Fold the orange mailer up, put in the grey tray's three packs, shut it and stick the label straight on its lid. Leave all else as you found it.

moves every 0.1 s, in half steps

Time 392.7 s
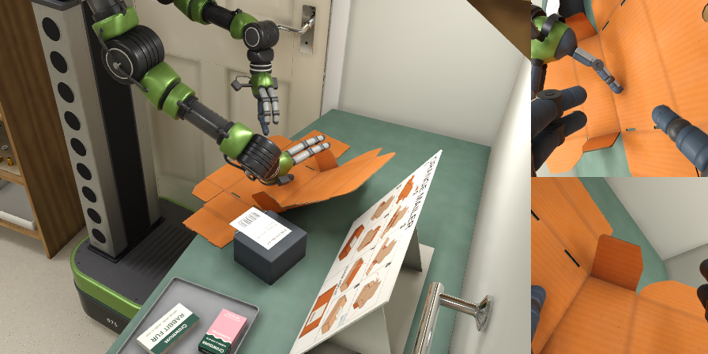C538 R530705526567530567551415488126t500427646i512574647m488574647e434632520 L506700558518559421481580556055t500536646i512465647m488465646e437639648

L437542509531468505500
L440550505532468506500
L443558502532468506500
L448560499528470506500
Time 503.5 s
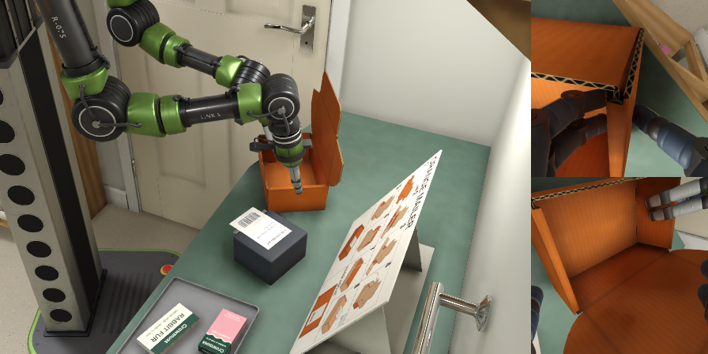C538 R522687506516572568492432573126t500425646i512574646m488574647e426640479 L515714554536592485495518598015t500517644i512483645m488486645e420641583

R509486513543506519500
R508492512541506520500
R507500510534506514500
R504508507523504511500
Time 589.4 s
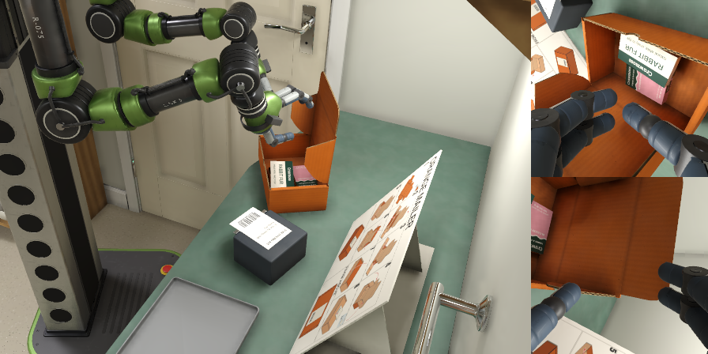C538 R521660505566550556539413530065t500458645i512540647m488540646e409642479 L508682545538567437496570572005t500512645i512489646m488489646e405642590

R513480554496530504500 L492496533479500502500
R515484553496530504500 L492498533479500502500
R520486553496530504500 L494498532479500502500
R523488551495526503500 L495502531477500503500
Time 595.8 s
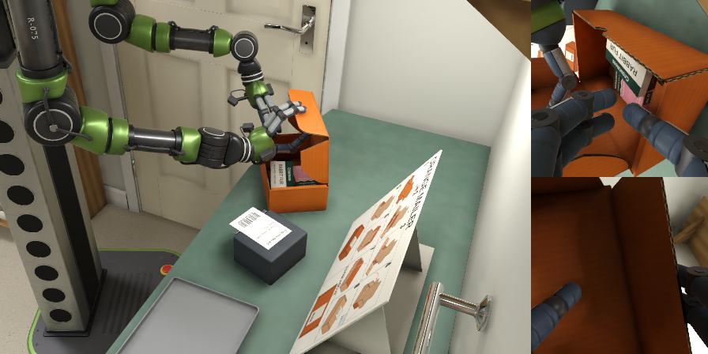C538 R526679528586467540470405486067t500459645i512543646m488542646e402642477 L510700552537548421494586550005t500511645i512489647m488489647e406642590

R484538499500500500500i500493500m500496500e500500500 Le502500499
hold
R498512501i500493500
Ri500493500m500496500 Lt500531505
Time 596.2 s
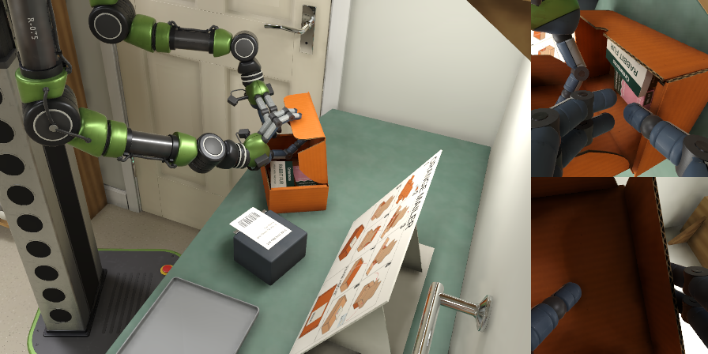C538 R524682528586467540470406486066t500459645i512541647m488542647e402642476 L510700552537548421494586550006t500512645i512489647m488489647e406642590

Rm500495500
hold
hold
hold
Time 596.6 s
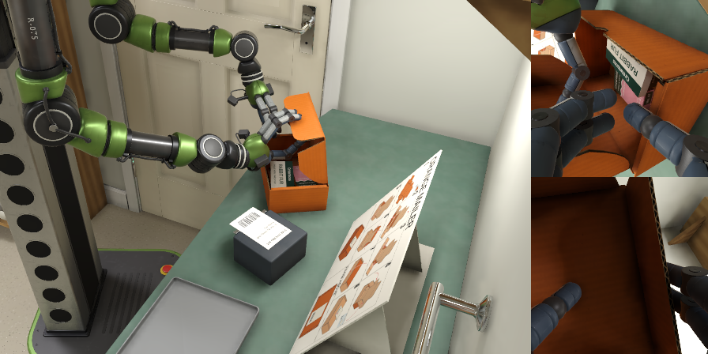C538 R524683528585467540470406486064t500459645i512539647m488541647e402642476 L510700552537549421494586550006t500512645i512489647m488489647e406642590

hold
R504504503499498503500i500496500
R505504502
R505504502498496505500
R505504502498496505500
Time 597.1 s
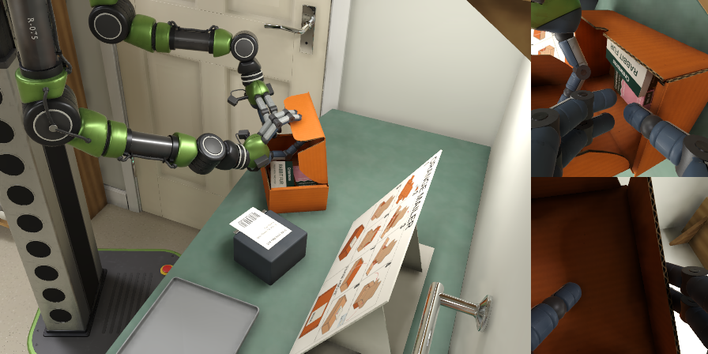C538 R524683528585468541471405487064t500459645i512539647m488541647e402642476 L510700552537549421494586550006t500512645i512489647m488489647e406642590

R505506502497496508500i500497499
R505506502497498508500
R505508502496498511500
R505508502496500511500m500496499
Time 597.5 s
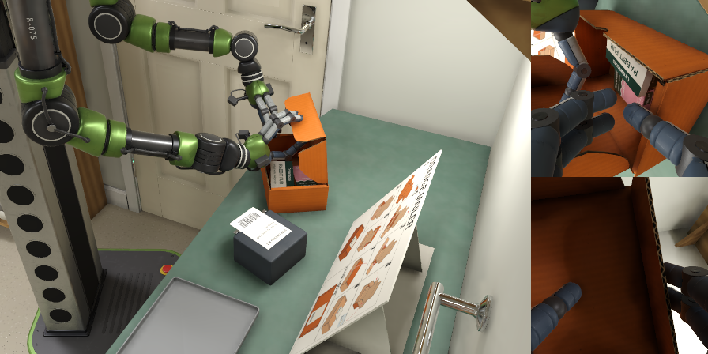C538 R524684528586471542474404487064t500459645i512539646m488541647e401642476 L510700552537549421494586550006t500512645i512489647m488489647e406642590

R507510501496500511500
R507512501496500511500i500498500m500495499
R507512501496500511500 Lt500530505
R507512501495502512500
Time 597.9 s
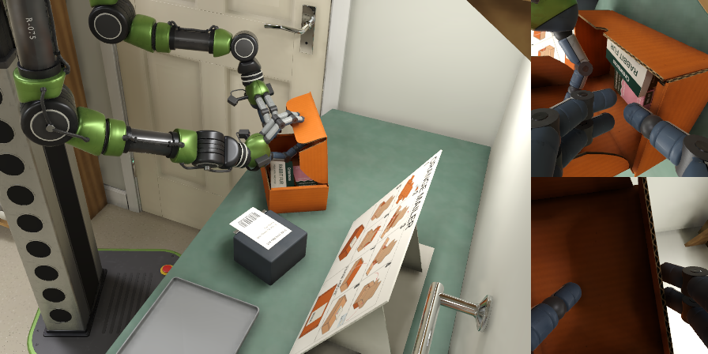C538 R525685528587478543480403490065t500459645i512539646m488542646e401642476 L510700552537548421494586550006t500512645i512489647m488489647e406642590

R508512503492502520500
R512514501487500529500i500498501m500494500 Lt500530506
R513514498484500535500i500499501
R516516496481500538500m500493500
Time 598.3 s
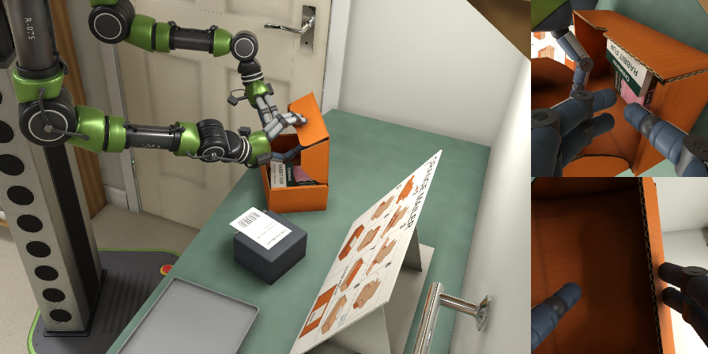C538 R526686528589489544490401495065t500459645i512540647m488542646e400641476 L510700552537549421494586550006t500512646i512489647m488489647e406642590

R521516496481502538500m500492500 Lt500530505
R528520497483502538500
R535522498483502533500i500500499m500491500
R538522501487500529500i500501500m500490500
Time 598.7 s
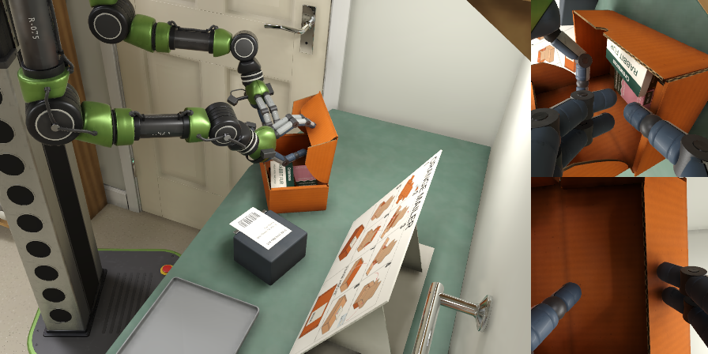C538 R529690527589515543513401507065t500459645i512539647m488543647e404642477 L510700552537549421494586550006t500512646i512489647m488489647e406642590

R532516502492500520500m500490500 Lt500530504
R519510502i500501500
Rm500491499
Lt500530504
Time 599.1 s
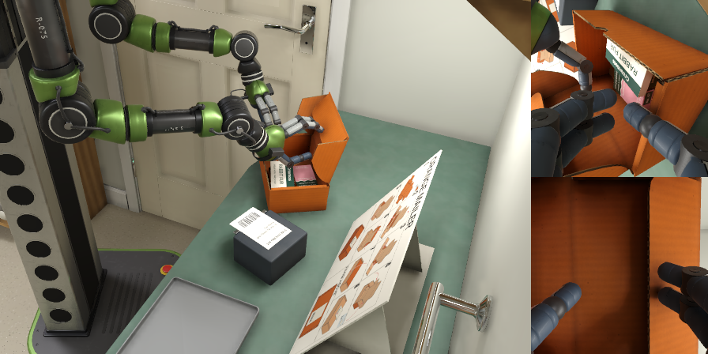C538 R533691527588523542521403510064t500459645i512540647m488540647e408642479 L510700552537549421494586550006t500512646i512489647m488489647e406642590

R504502503499500503500
hold
hold
R491494500500500504500m500495500 Lt500530504
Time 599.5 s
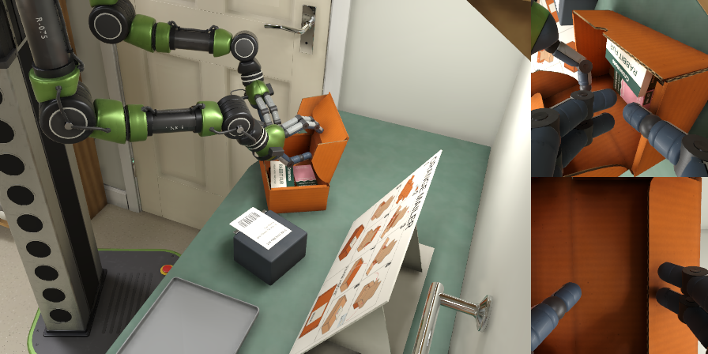C538 R533691527588524542521403510063t500459645i512540647m488538646e408642479 L510700552537549421494586550006t500512646i512489647m488489647e406642590

R477484498498500505500
R468474498496500511500m500496500
R469468500494500514500m500497500
R473462504491500518500m500498500
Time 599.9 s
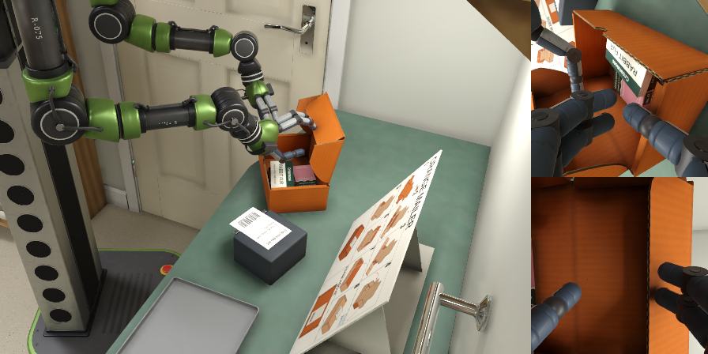C538 R528688527587529541526404512063t500459645i512540647m488536646e404642478 L510700552537549421494586550006t500512645i512489647m488489647e406642590

R478458511490498521500m500499500
R482456518488498526500m500501500
R487456522487500529500m500502500
R492458529485500532500m500502500
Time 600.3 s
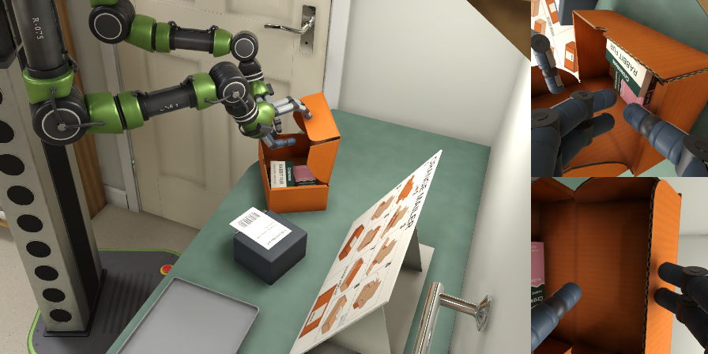C538 R523681529581543539539410519063t500459645i512540647m488537646e406642478 L510700552537549421494586550006t500512645i512489647m488489647e406642590

R495460531485500532500m500502500 Lt500531505
R498472523489500523500m500502500
Rm500502500
R502498504498500505500
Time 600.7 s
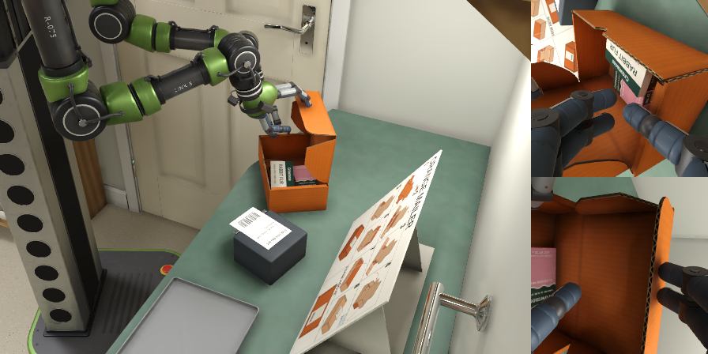C538 R522676533575556535551417525064t500459645i512540647m488539646e413642481 L510700552537549421494586550006t500512645i512489647m488489647e406642590

hold
hold
L497506499
L497494499t500532505
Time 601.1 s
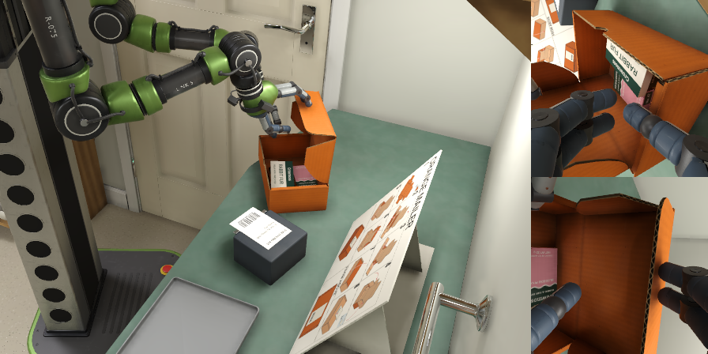C538 R522676533574557535552418525064t500459645i512540647m488540646e413642481 L510700552537549421494586550007t500513646i512489647m488489647e406642590

L497484499
L497482504t500525503
L497480513t500519502
L495480527501502502500t500512501
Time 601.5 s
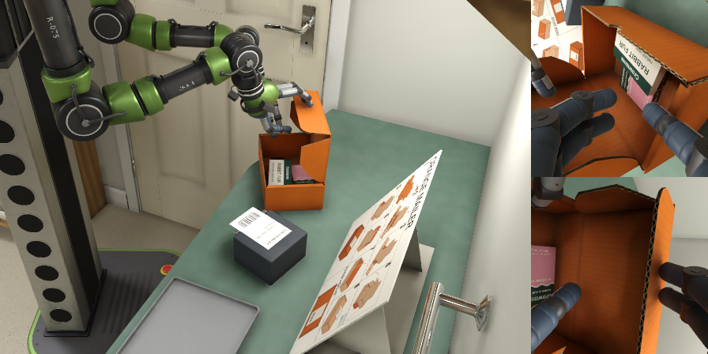C538 R523676533574557535552418525065t500459645i512541647m488540646e413642481 L510696552536549421494586550025t500531650i512489647m488489647e406642590

L494480555503502505500t500504500
L498480577505504506500t500496500
L514478587506504508500t500488499
L536476581508506507500t500481497
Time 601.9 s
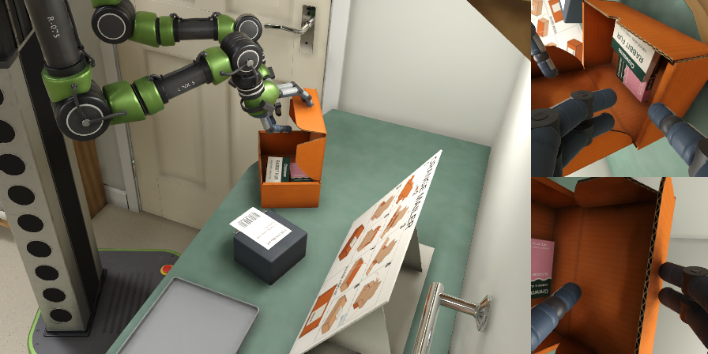C538 R523676533574557535552418525065t500459645i512541647m488540646e413642481 L510693563533552421491585552026t500532650i512489647m488489647e407642590

L562476563509506509500t500482496
L580476545507506510500t500487496
L592476528507506510500t500493498
L596476517509504509500
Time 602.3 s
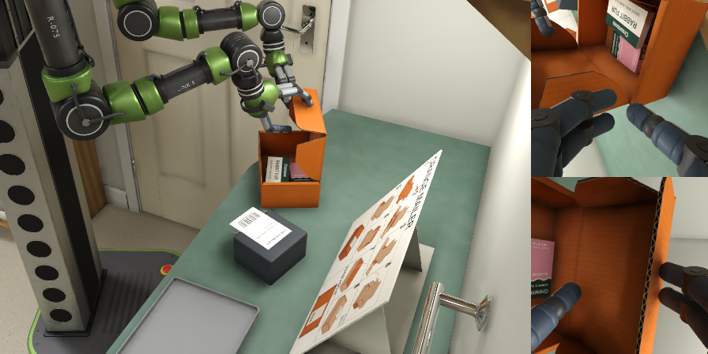C538 R523676533574557535552418525065t500459645i512541647m488540646e413642481 L523689573527557422489582556008t500514646i512489647m488489647e424640592

L597474506509504509500
L597474497509504509500
L594472482509506509500
L590472469508504507500
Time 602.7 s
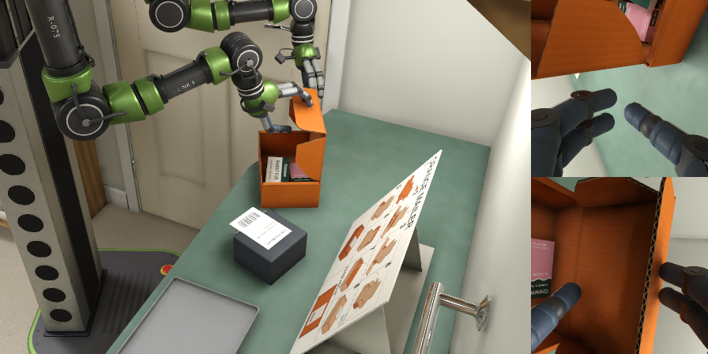C538 R523676533574557535552418525065t500459645i512541647m488540646e413642481 L538685573523561424486579559007t500513646i512489647m488489647e444634594

L575472449505504506500
L557474430
L529478414
L505484406
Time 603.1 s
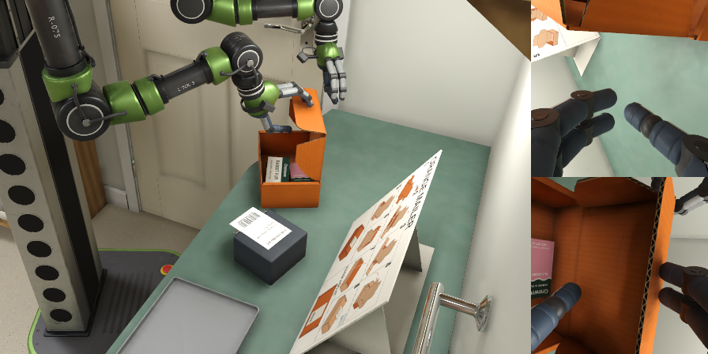C538 R523676533574557535552418525065t500459645i512541647m488540646e413642481 L551680562518564425485577562007t500513646i512489647m488489647e457628591

L476492407
L461496417
L464500444
L480498472500500500500
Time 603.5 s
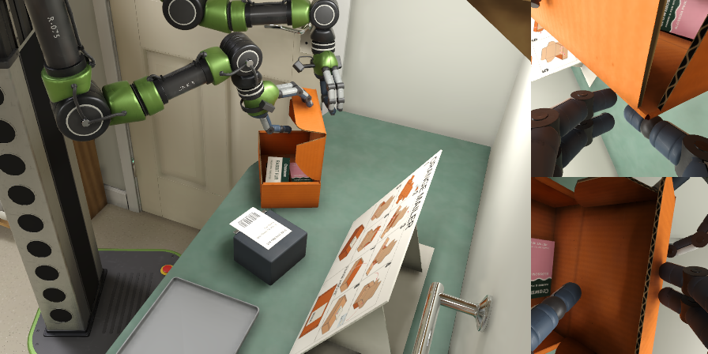C538 R523676533574557535552418525065t500459645i512541647m488540646e413642481 L548680549519564426485577562007t500513646i512489647m488489647e453630586

hold
hold
hold
hold
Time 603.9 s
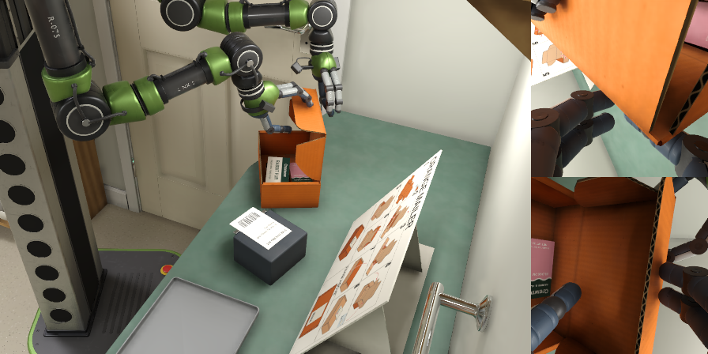C538 R523676533574557535552418525065t500459645i512541647m488540646e413642481 L546680547518564426485577562007t500513646i512489647m488489647e452630585

hold
L497498499
hold
L499500498
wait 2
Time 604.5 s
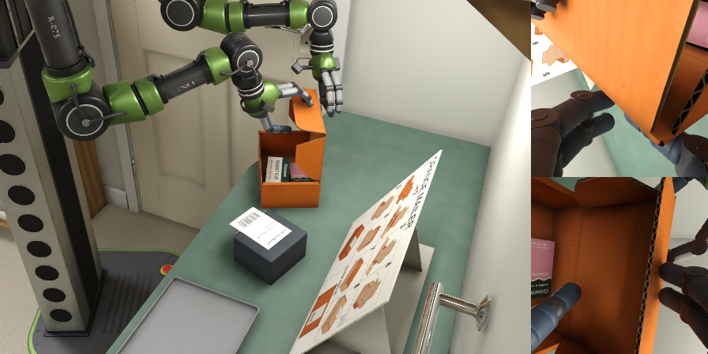C538 R523676533574557535552418525065t500459645i512541647m488540646e413642481 L546680547518564426485577562007t500513646i512489647m488489647e452630585

L497498499
hold
R487502509499504503500 L487498504500504500500
R469506527498512505500 L468496512500512500500
R453512532495514509500 L454494516500516500500
R449520523495510512500 L454494511
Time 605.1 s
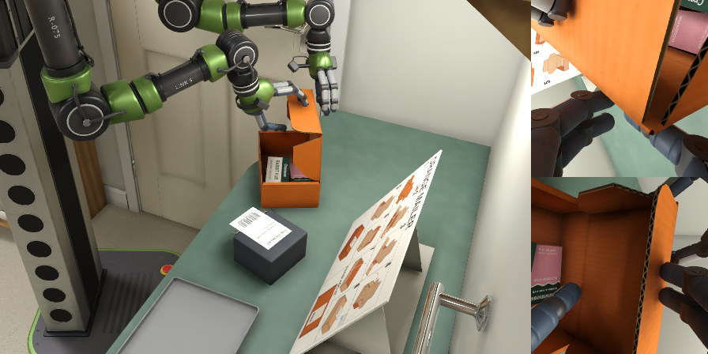C538 R520677535574559532554419523065t500459645i512541647m488540646e412642481 L543679548516564425487577563007t500513646i512489647m488489647e450632586

R453526508495504512500 L458496505
R455532500495502513500 L462498499
R456536497495500516500 L460502495
R458538496495500516500 L458506496
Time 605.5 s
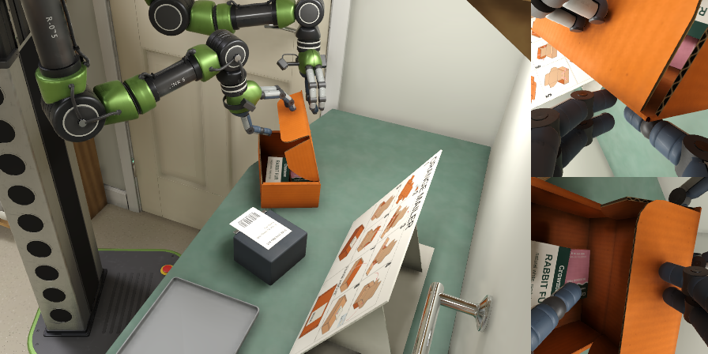C538 R511682537570566527561425524067t500459645i512541647m488545646e410642480 L535679548513564425489577563007t500513646i512489647m488489647e444634586

R460540495495500513500m500495500 L459512498
R462540496m500493501 L459516498
R463542498498500505500 L462518499
R466542499m500494501 L463520498
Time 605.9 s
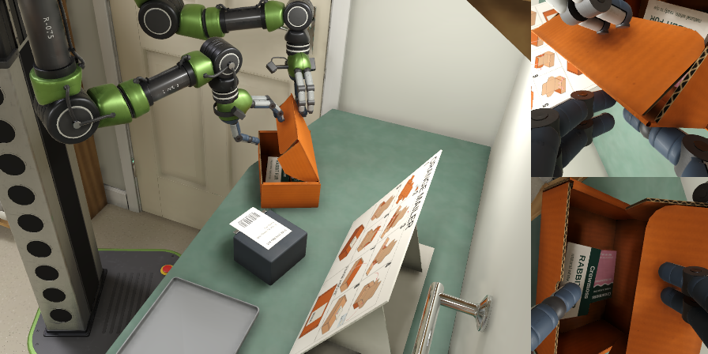C538 R504689536566570526565429525065t500459645i512540647m488541647e407642478 L529681548513564425489576564006t500512645i512489647m488489647e437637587

R470542497m500495500 L468522498
R472540498 L472524498
R479534499 L477522498
R487520500m500501500 Lt500502500
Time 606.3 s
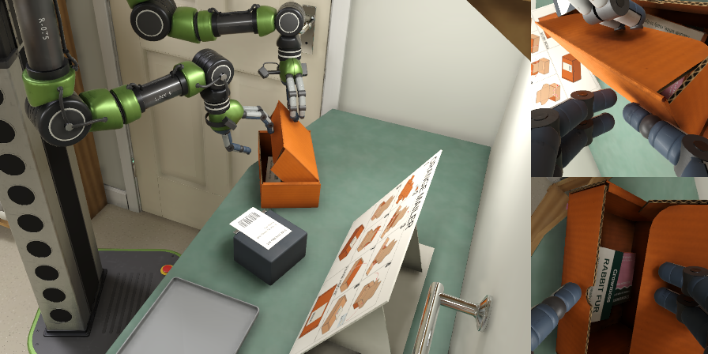C538 R499696536566571525566429526063t500459645i512540647m488537647e404642476 L524685548513565425489576564005t500511645i512489647m488489647e433638587

hold
Rm500503500
Rm500503500
Rm500504500
R496506500m500504500 L495504498
R490518498500502500500m500505500 L489512496500502500500t500503501
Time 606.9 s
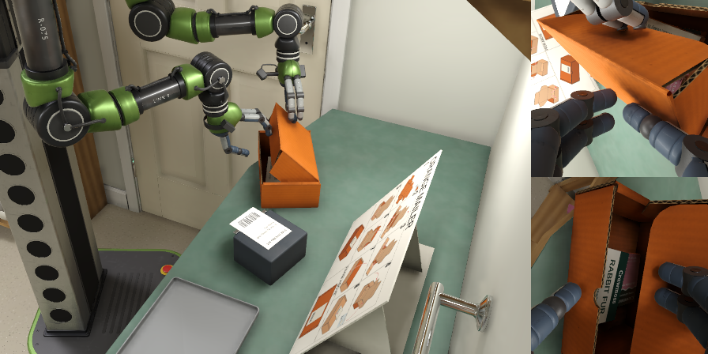C538 R499697536566571526566429526063t500459645i512540647m488537646e404642475 L523686548513565425489576564006t500512645i512489647m488489647e432639587

R486528498m500505500 L485520496
R486532498m500505501 L483522497
R488528499m500505501 L486522498
R488526499 L487520497
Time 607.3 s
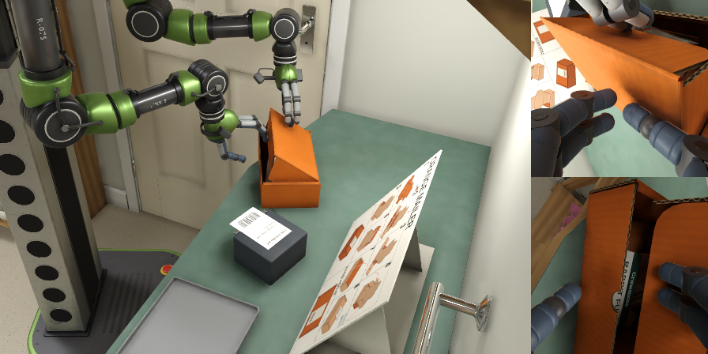C538 R496702535566571525566429525064t500459645i512540647m488539647e402642474 L521689548512565425490576564005t500511645i512489647m488489647e430639587

R491520500 L490518498
R493518499 L492516497t500504502
R496514500 L493514499
R496508500m500505500 L492514497t500505502
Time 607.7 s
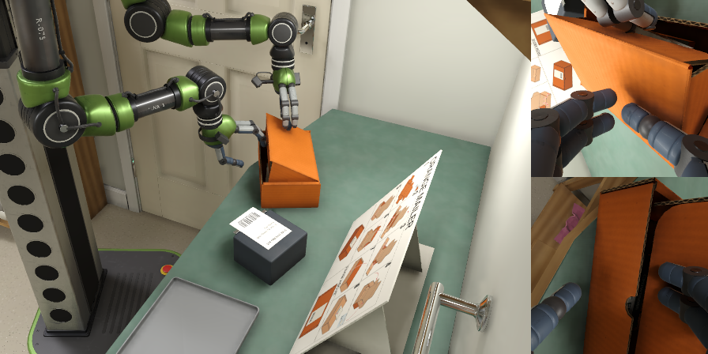C538 R495706535566571525566429525065t500459645i512540647m488540647e402642474 L520692547512565425490576564004t500510645i512489647m488489647e429639587

R496502500 L492512497t500506502
L492512497t500507503
R497498499 L492510497
R497498499 Lt500507503
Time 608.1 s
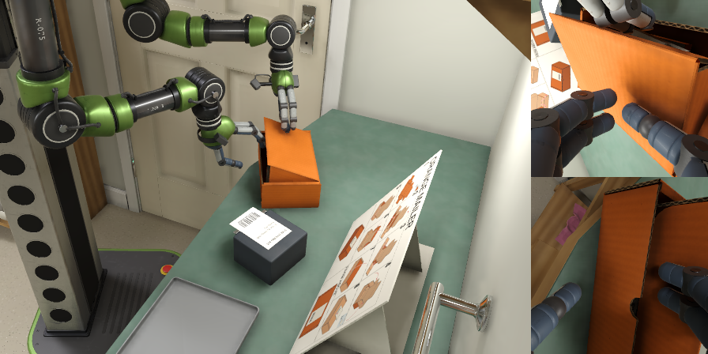C538 R494706535566571525566430525064t500459645i512540647m488540647e402642474 L519693547512565425490576564005t500511645i512489647m488489647e428640587

hold
Lt500507502
hold
Rm500506500
R494496501
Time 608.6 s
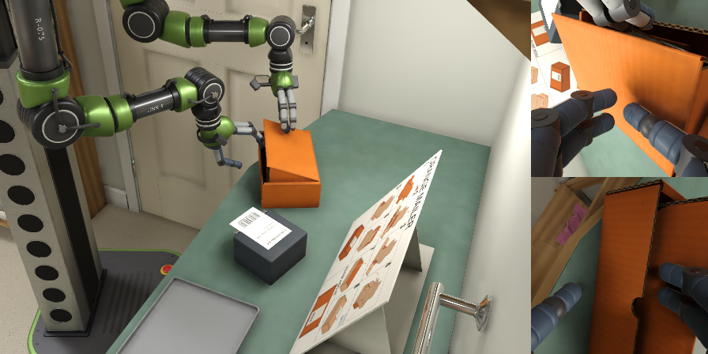C538 R494706535566571525566430525064t500459645i512540647m488540647e402642474 L519693547512565425490576564006t500512646i512489647m488489647e428640587

R479494499
R466492499 L496504497
R457490499m500506500 L496504497
R459490494m500502500 L496506497504498500500
